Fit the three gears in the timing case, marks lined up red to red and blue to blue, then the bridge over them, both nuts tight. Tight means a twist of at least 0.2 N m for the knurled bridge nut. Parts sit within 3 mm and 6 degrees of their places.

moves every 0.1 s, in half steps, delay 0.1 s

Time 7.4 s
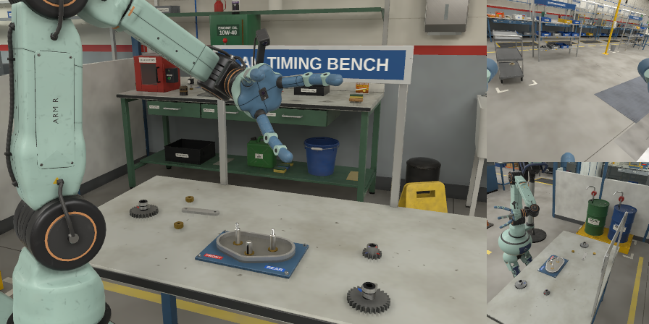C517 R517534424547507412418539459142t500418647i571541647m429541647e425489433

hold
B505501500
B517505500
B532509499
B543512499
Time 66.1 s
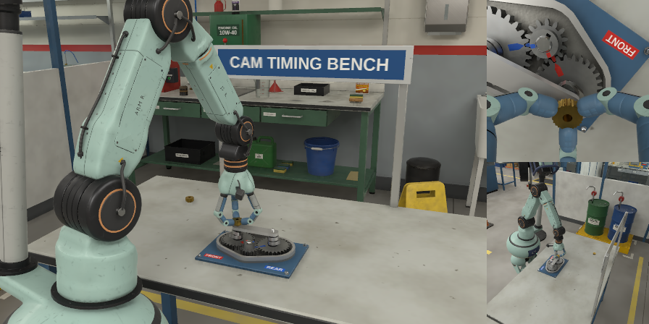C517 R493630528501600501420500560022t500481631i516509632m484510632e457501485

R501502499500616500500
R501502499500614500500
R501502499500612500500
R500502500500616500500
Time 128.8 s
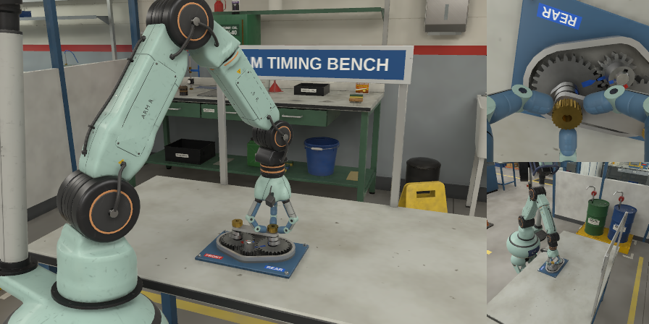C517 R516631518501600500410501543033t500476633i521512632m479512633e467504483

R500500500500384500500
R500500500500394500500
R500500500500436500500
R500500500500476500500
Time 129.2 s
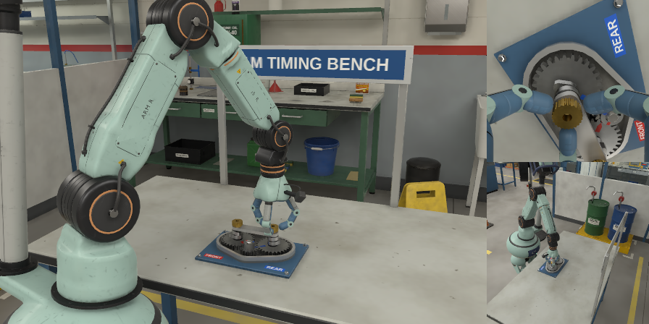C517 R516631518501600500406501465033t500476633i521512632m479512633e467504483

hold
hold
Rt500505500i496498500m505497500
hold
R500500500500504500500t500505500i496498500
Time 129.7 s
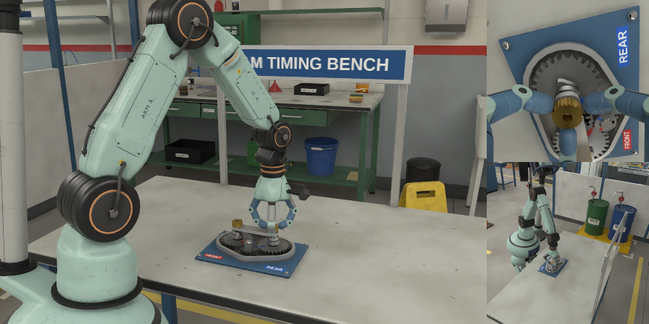C517 R516631518501600500408501461031t500477633i521512632m480512633e467504483

R500500500500508500500t500499500i496497500m504498500
R500500500500518500500i496497500m500500499
R500500500500532500500t500505496i492496495m508495494
R500500500500566500500t500513492i485492489m515490488
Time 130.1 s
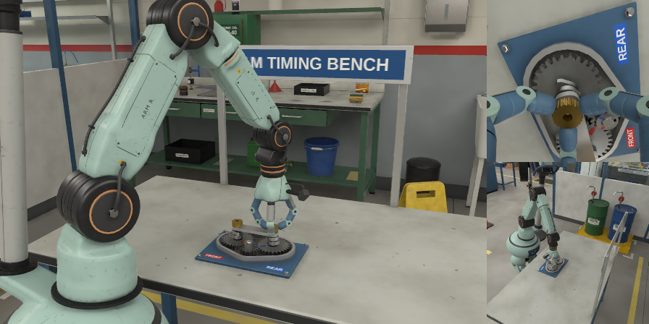C517 R516631518501600500404501471025t500478633i517509633m483510633e467504483

R501500501500598500500i484492487m517490487
R501500501500610500500t500511494i486493490m516490489
R500498500500616500500t500512493i484492488m517489487
R500498500500618500500t500513492i483491487m518488486
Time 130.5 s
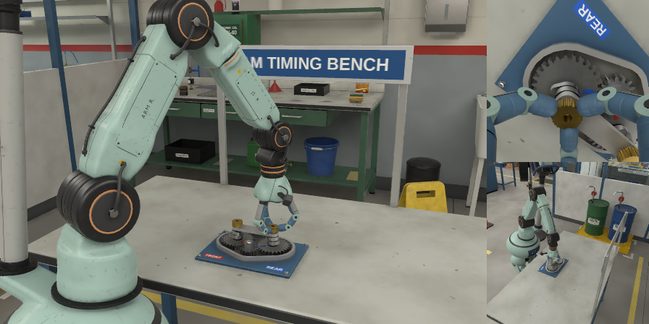C517 R516631518501600500405501531022t500481632i516508632m485510632e467504483

R500500500500616500500i482491486m518488485
R500500500500614500500t500512492i483491487m518488486
R500498500500614500500t500512493i483492488m517489487
R500498500500614500500i484492488
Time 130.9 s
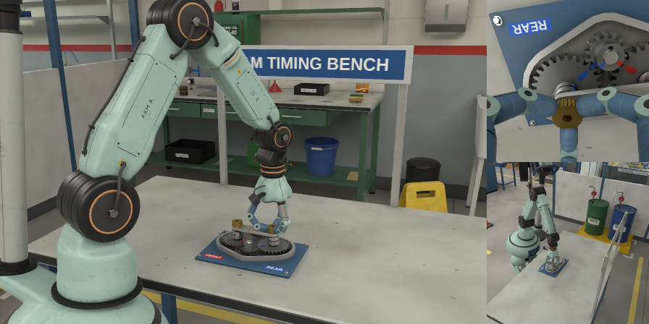C517 R516631518501600500474500597022t500481632i516508632m485510632e467504483

R499500499500616500500t500511493
R499500499501616501500i484493489m516489487
R499500499501616501500
R499500499500616500500
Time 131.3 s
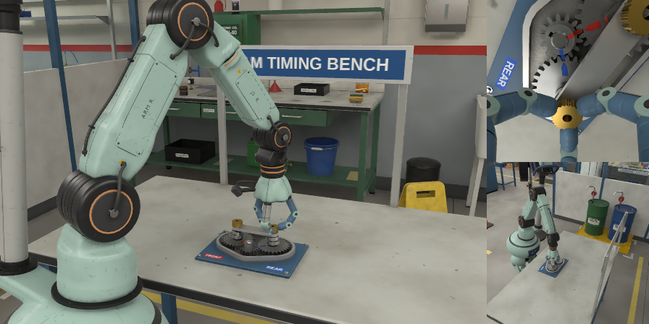C517 R516632518501600501558499581022t500481632i516509632m484510632e467504483

R499498499500612500500
R497498500500614500500
R497500500500616500500
R497500500501614501500
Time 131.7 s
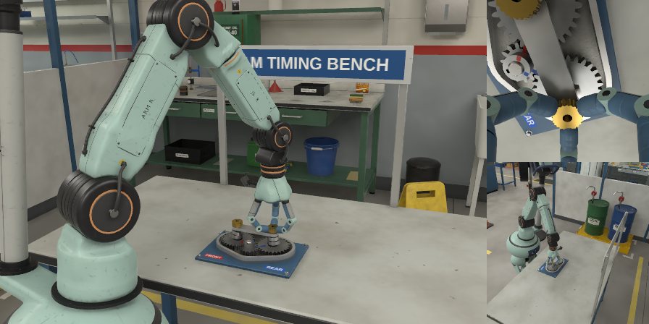C517 R516632518501600500598499519022t500481632i516509632m484510632e467504483

R497498500501616501500
R499498501500614500500
R499500501500614500500
R499500501500612500500t500510494i485493490m516490488
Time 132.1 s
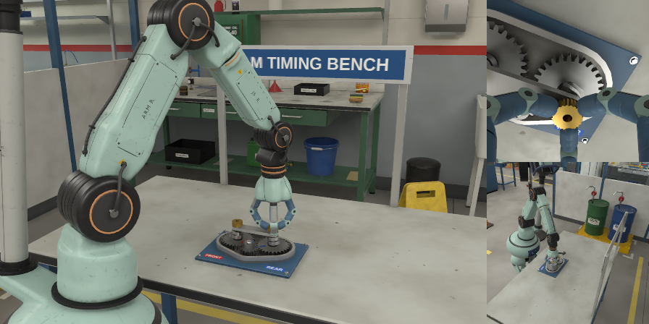C517 R516632518501600500577500436022t500481632i516509632m484510632e467504483

R499500501500614500500
R499500501500616500500
R499500501500618500500
R499500501500616500500
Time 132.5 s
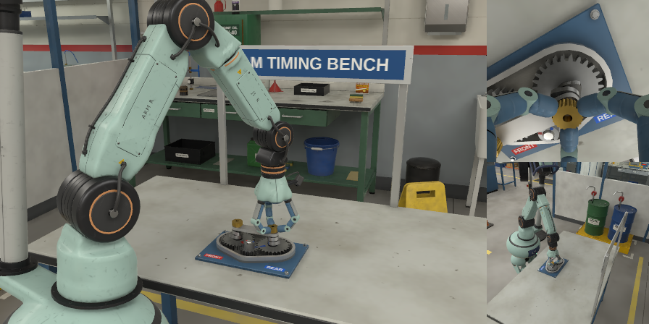C517 R516632518500600500491500400022t500481632i516509632m485510632e468504483

R499500501500608500500
R499500501500566500500
Ri485494490
hold
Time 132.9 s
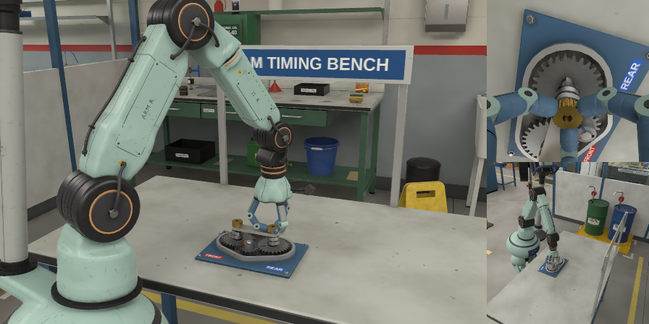C517 R516632518500600501435501424022t500481632i516509632m485510632e468504483

hold
R499498501500498500500t500505497i492497495m508494494
R499498501500492500500t500499500i499500500m501500500
R499500501500480500500t500498500i502501500m498501500
R500500500500464500500t500496500i503502500m496502500
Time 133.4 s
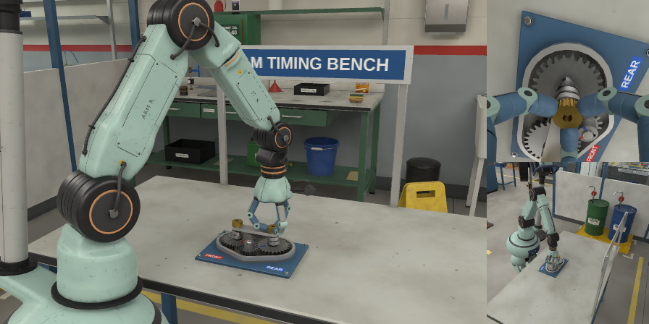C517 R516632518500600501437501422023t500480632i517509632m484511633e467504483

R500500500500434500500t500496500i503501500
R500500500500406500500
R500500500500394500500t500499500i502501500m498501500
R500500500501392499500
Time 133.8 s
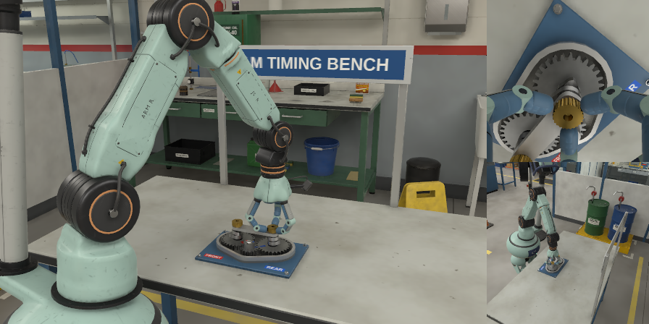C517 R515632518500600500478500403030t500476632i520511632m481512632e467504483

R501500501501394499500m498500500
R500500500500392500500i500501500
R500500500500394500500
R500500500500392500500
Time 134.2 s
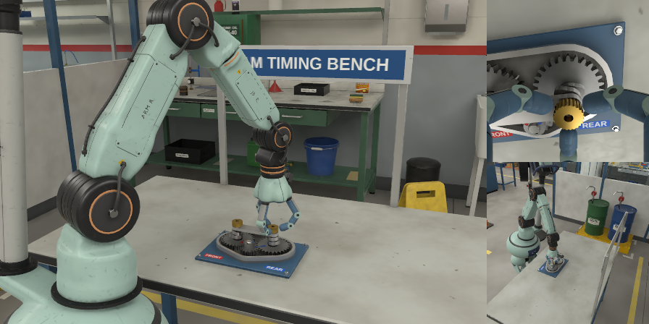C517 R516632518501600500556500417033t500476632i521512632m479512632e467504483

R500500500500392500500
R500500500500392500500
R500500500500392500500
R500500500500392500500
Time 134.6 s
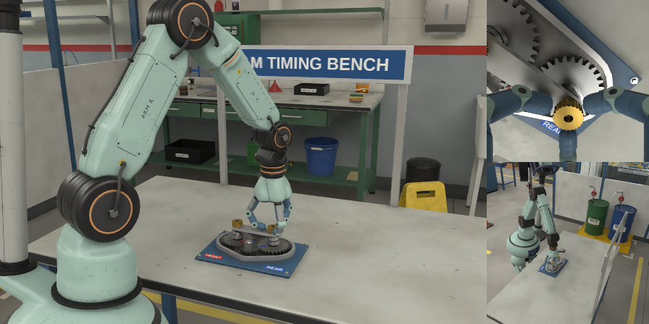C517 R516632518501600500600499494033t500476632i521512632m479512632e467504483

R500500500500392500500
R500500500500392500500
R500500500500392500500
R500500500500394500500
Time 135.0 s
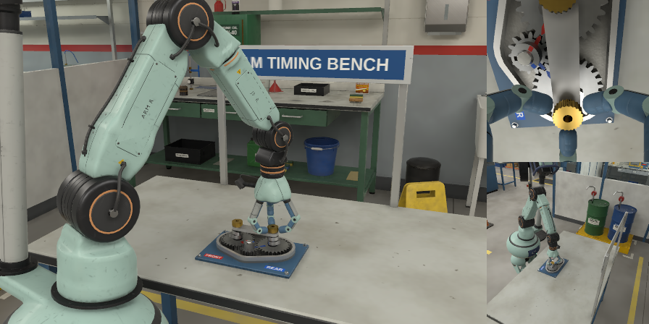C517 R516632518501600501573499569033t500476632i521512632m479512633e467504483

R500500500500394500500
R500500500500394500500
R500500500500394500500
R500500500500400500500
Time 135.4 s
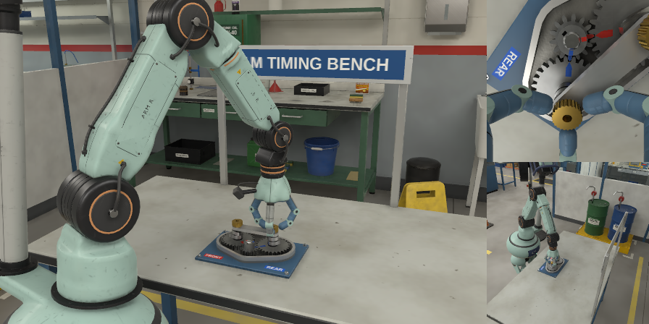C517 R516632518501600501510499599033t500476632i521512632m479512632e467504483

R500500500500438500500
hold
R500500500500496500500
hold
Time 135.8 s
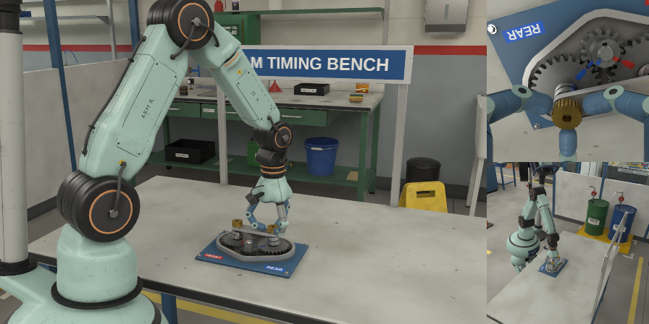C517 R516632518500600501463500593033t500476632i521512632m479512633e468504483

hold
Rt500505500i496498500m504497500
R500500500499502499500
R500500500499504499500i496498500m504498500
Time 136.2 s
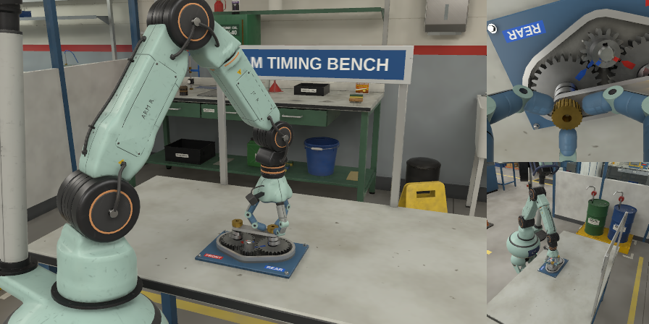C517 R516632518501600500463500593027t500479632i519511632m481511633e467504483

R500500500500508500500t500498500i496497500m504498500
R500500500500518500500t500498500i498499500m501500500
R500500500500532500500t500505497i492495495m508495495
R500500500500564500500t500512493i484491488m516491488
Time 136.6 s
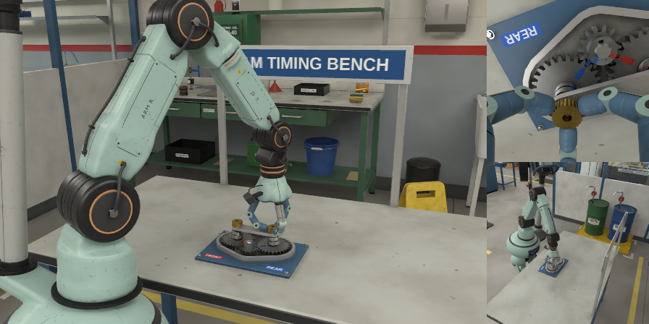C517 R516632518501600500473500596025t500478632i517510633m483510633e467504483

R500500500500592500500t500517489i479488481m521487481
R500500500500606500500t500515490i480489483m520487482
R500498500500610500500t500515491m520487483
R499498499500608500500
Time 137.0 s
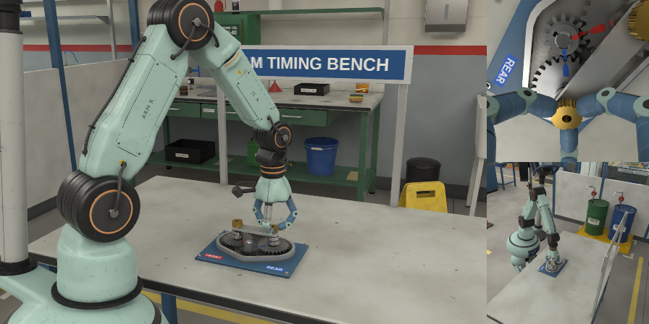C517 R516632518501600500542500591022t500480631i516508632m484511632e467504484

R499498499500608500500
R499498499500610500500
R499498499501610499500
R499498499501610499500
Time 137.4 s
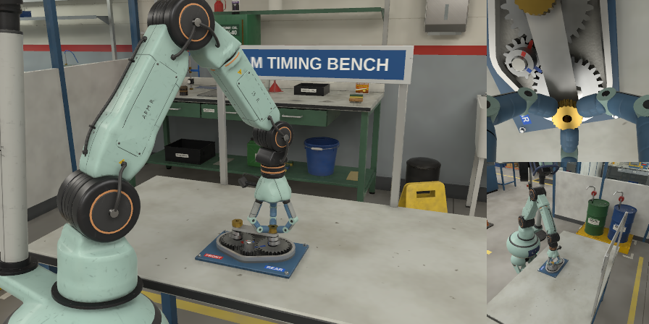C517 R516632518501600500598499521022t500481631i516509632m484511632e467504483

R499498499500610500500
R499498499500610500500
R499498499500608500500
R497498500500594500500
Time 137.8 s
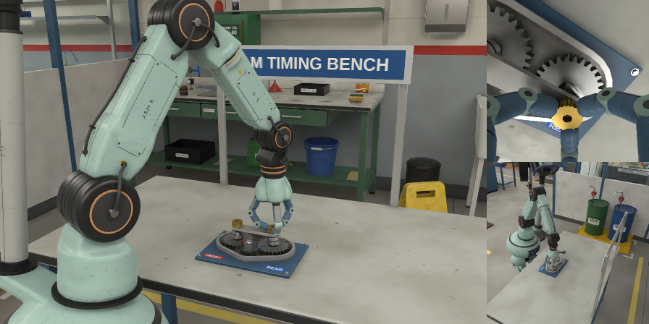C517 R516632518501600500587499451022t500481631i516509632m485511632e468504483

R497498500500576500500i479490483m519486482
R497498500501560499500
R497498500501550499500
R499498501500540500500
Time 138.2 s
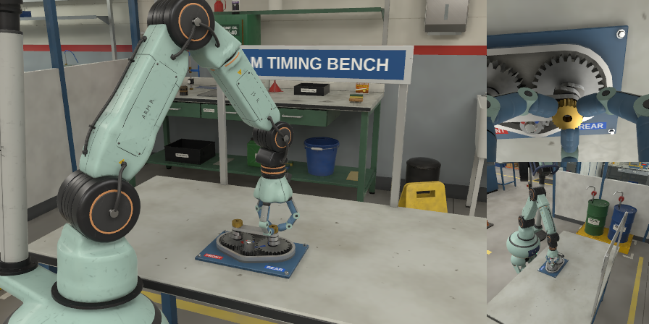C517 R516632518501600501549500413022t500481631i516508632m485511632e468504483

R499498501500534500500
R499498501500530500500
R499498501500528500500
R499498501500526500500t500514490i478492483m518484483
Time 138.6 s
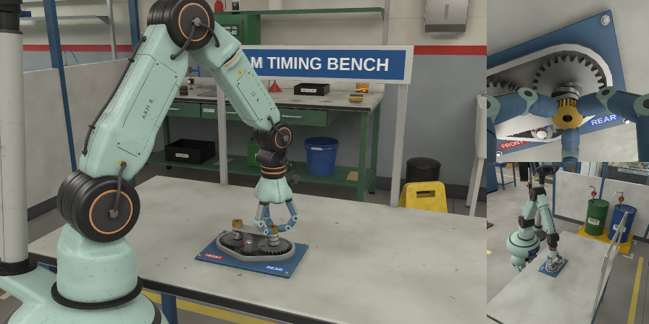C517 R516632518501600501525500403022t500481632i517508632m485512632e468504483

R499498501500524500500
R499498501500524500500
R499498501500524500500
R499498501500524500500
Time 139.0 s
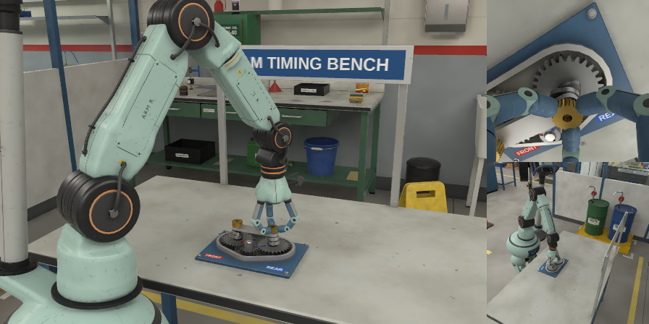C517 R516632518501600500505500400022t500481631i517507632m486512632e468504483

R499498501500524500500i476494482m517483482
R499498501500524500500
R499498501500524500500
R499498501500522500500i475495482m516481482
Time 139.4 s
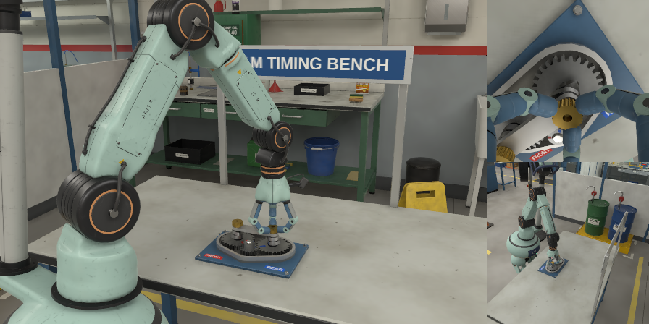C517 R516632518501600500488500401022t500481631i518506632m486513632e467504483

R499498501500520500500
R499498501500520500500
R499498501500518500500i474497482m515480482
R499498501500512500500
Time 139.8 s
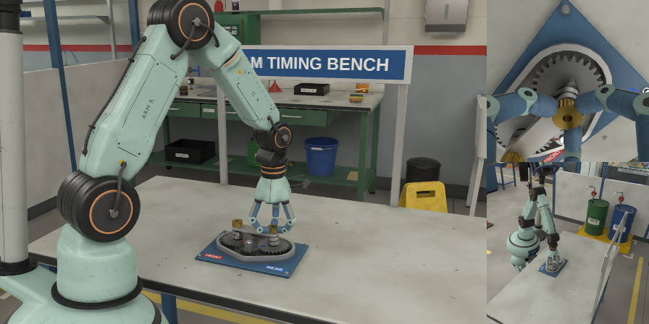C517 R516632518501600500475500403022t500481631i518506632m487514632e467504483

hold
Ri474499482m515478482
hold
Rt500511493i479496486m514484486
Rt500504498i493499497m505494497
Rt500499500i501500500m499500500
Rt500497500i503501500m497502500
Rt500494500i504503500m495502500
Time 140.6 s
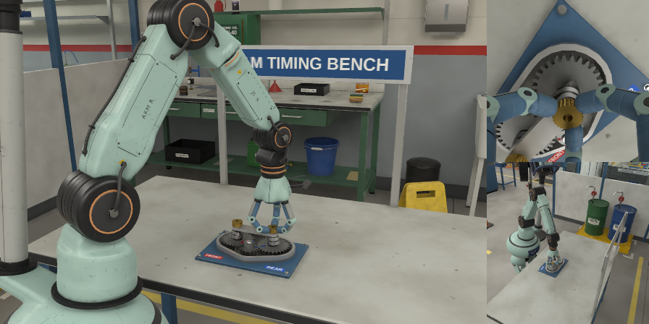C517 R516632518501600500473500404025t500479632i520506633m486515632e467504483

Rt500486503i514511505m482507505
Rt500484507i516514507m482505507
Rt500489506i511510506m486503506
Rt500495504i504505503m494500503
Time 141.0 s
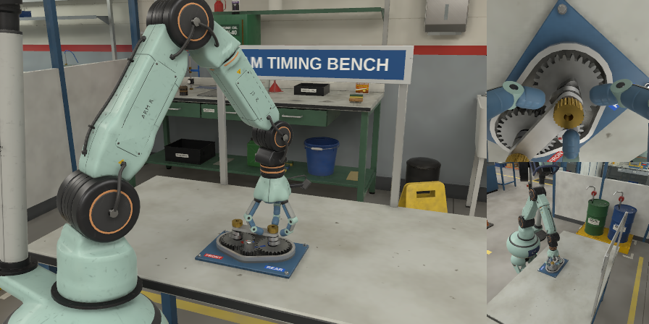C517 R516632518501600500473500404058t500464638i534518639m469520638e467504483

Ri499501501
Rt500499501
Rt500499500
R500498500t500500499
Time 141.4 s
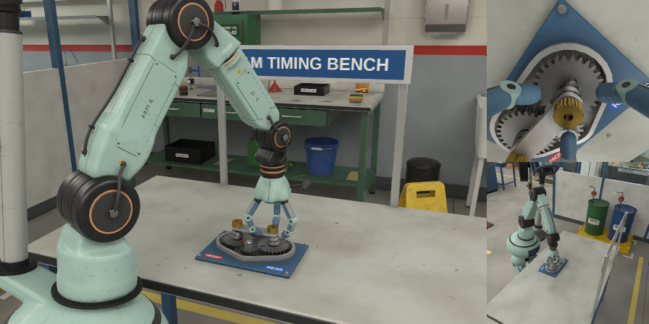C517 R516632518501600500473500404060t500463639i533519640m467520639e467504483

R500490500t500499500
R500476500t500500501
R500454500501500499500
R500432503504498499500
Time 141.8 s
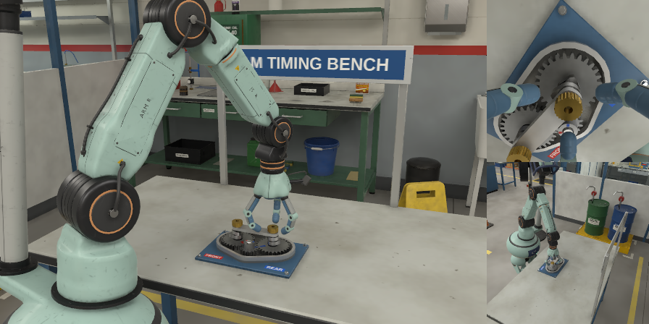C517 R516626518501600500473501404060t500462640i533519640m467520639e464502481

R498406513510486490500
R495390524517474481500
R492384535528470471500
R490384545533468463500
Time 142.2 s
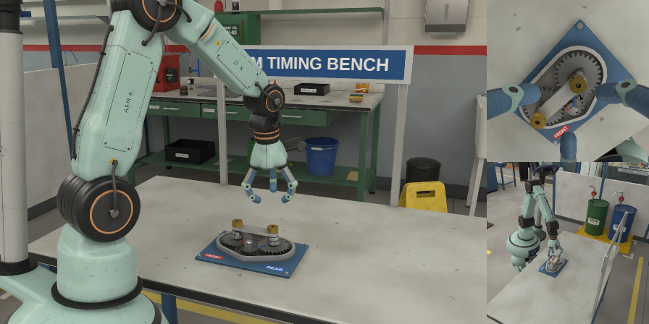C517 R515606522511599512486513402060t500462640i533519640m467520639e454495473

R490390554535468456500
R490398562535468453500
R491412563531470451500
R493428559525474454500
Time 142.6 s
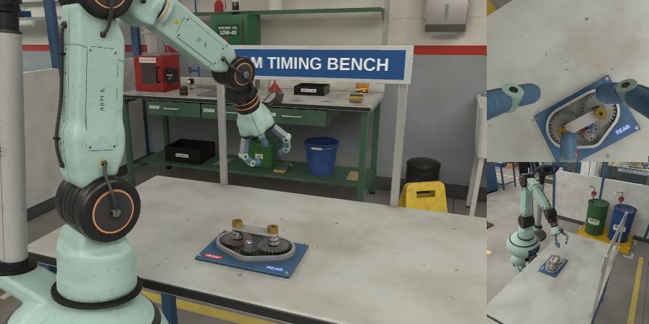C517 R514579537539581544523538410060t500462640i533519640m467520639e433489455

R493452545518478464500
R496472528511484473500
R497488514505492485500
R497498506
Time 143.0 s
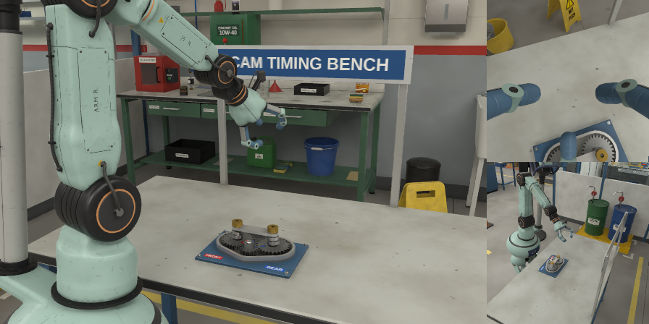C517 R513572544549567556541538417060t500462640i533519640m467520639e430489452

hold
hold
R500500500
hold
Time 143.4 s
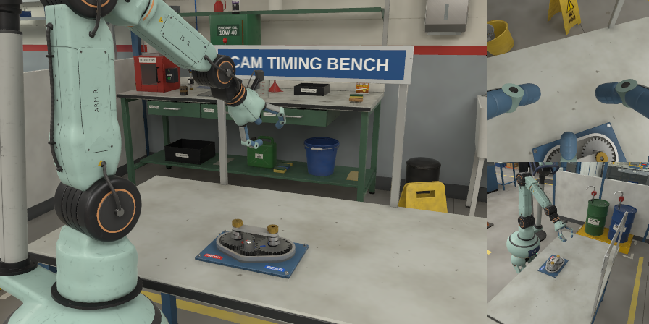C517 R513572545549567556542538418060t500462640i533519640m467520639e430489452

hold
hold
hold
hold
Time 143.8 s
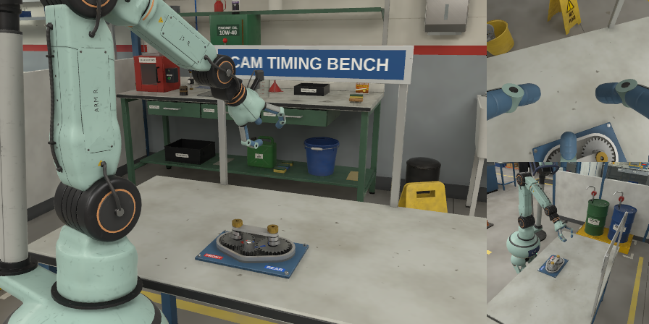C517 R513571545549567556542538418060t500462640i533519640m467520639e430489452

done
